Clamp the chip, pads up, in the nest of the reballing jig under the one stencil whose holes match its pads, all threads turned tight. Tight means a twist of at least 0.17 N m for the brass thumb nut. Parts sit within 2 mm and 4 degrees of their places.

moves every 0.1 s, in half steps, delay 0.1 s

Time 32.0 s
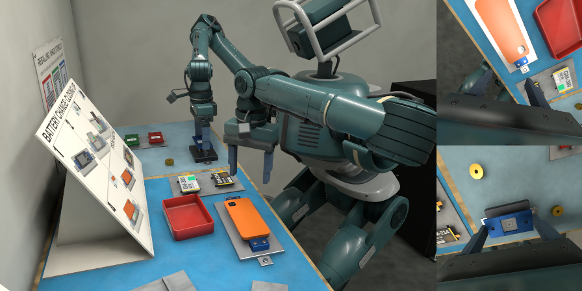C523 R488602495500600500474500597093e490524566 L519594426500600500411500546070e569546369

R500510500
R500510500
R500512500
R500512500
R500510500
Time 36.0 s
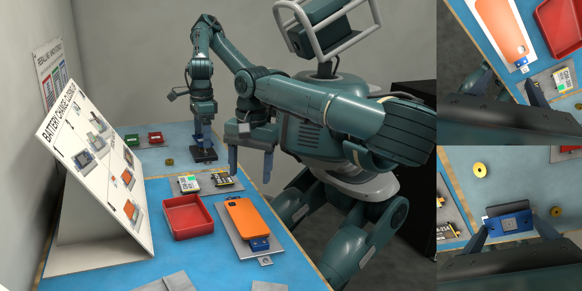C523 R488601495500600500473500596093e491524567 L519594426500600500411500546070e569546369

hold
hold
R500502500
R500506500
R500510500
R500510500498500501500
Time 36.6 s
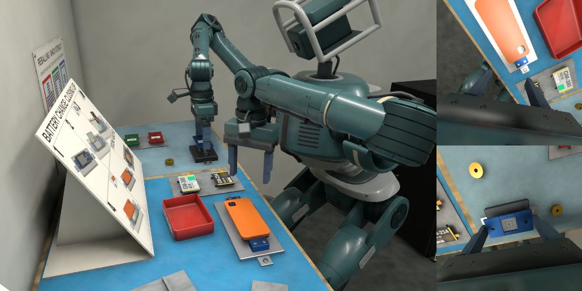C523 R488602495500600501474499597093e491524566 L519594426500600500411500546070e569546369

R500510500
R500510500
R500512500
R500512500
R500510500
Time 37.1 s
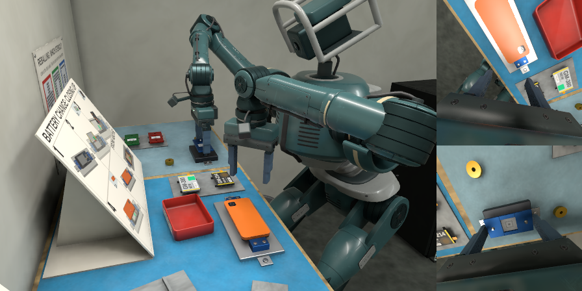C523 R488605495500600500474500597093e490524566 L519594426500600500411500546070e569546369

R500510500
hold
R500502500
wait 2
R500502500500500500510
hold
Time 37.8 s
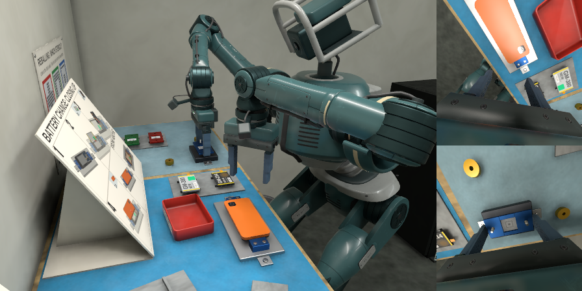C523 R488607495500600500474500597093e489525565 L519594426500600500411500546070e569546369

hold
hold
R500486500
R500462500500498500500
R485450490500476500500
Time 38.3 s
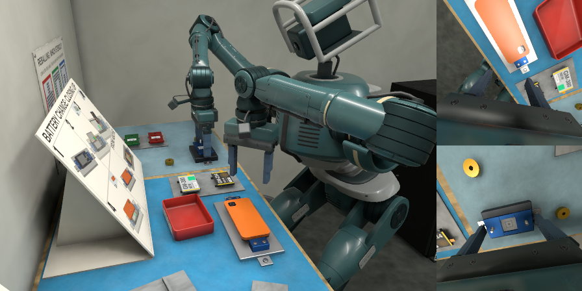C523 R488606495500600500474500597103e489524565 L519594426500600500411500546070e569546369

R462456473501438498500
R443470458501412498460
R433486452500404500460e457524458
R430502451500404500460
R433516452500404500462
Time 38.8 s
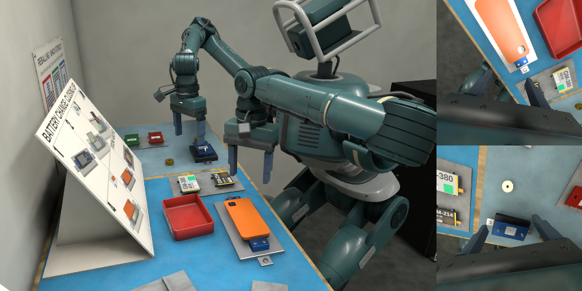C523 R477596487500600500425500566090e484527561 L519594425500600500411500546070e569546369

R448524462500414500500
R471528479500432500500
R487522491498454501500 L500500500
R495510497
R500502500
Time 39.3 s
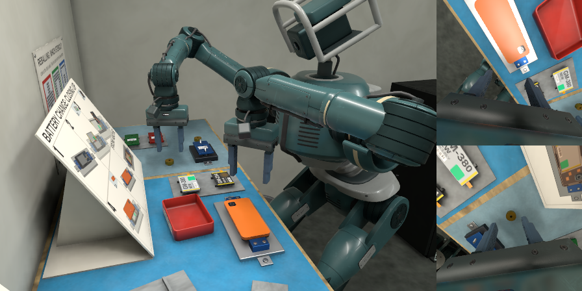C523 R465602480501600500400501502052e476533552 L519594426500600500411500546070e569546369

R500500500501500502500
R500500500
R498506501500500500483
R496518499
R494528500
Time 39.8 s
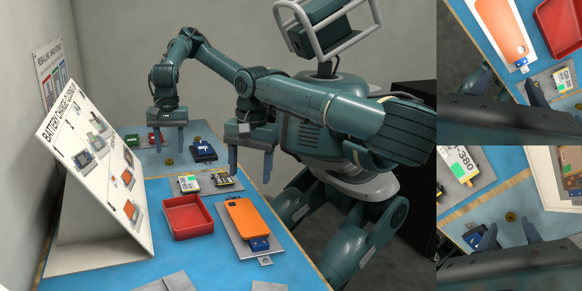C523 R465602479500600500400500500052e476534552 L519594425500600500411500546070e569546369

R498536499
R500532500
R500522500
R500512500
R500506500
